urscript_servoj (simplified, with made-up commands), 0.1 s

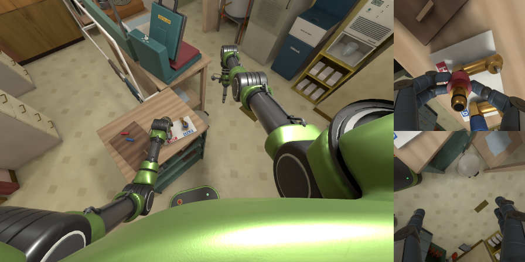R joints 10 57 20 1 -112 2, 689 -328 203, 10 -2 -100, 97 -21 10, 126, tips 0 -75 146, 12 74 147, -12 74 147. L joints -20 7 78 -6 -46 -170, 549 62 54, -1 -1 -100, 98 -22 -1, 27, tips 0 24 129, 12 -21 131, -12 -21 131. Torso joints 831. Base. Camera 96 -16 956, 42 -10 -90, -23 -97 0
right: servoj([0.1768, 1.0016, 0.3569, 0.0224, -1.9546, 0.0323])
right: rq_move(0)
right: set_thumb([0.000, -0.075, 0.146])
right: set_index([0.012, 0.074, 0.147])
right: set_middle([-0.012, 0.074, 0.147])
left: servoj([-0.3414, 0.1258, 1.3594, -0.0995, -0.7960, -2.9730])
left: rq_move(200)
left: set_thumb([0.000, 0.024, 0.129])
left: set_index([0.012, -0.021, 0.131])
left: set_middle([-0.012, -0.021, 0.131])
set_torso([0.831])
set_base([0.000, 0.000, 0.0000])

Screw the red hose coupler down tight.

left: servoj([-0.3486, 0.1224, 1.3641, -0.1357, -0.7941, -2.9186])
left: rq_move(229)
left: set_thumb([0.000, 0.023, 0.128])
left: set_index([0.012, -0.020, 0.130])
left: set_middle([-0.012, -0.020, 0.130])
set_base([0.000, 0.000, -0.0001])
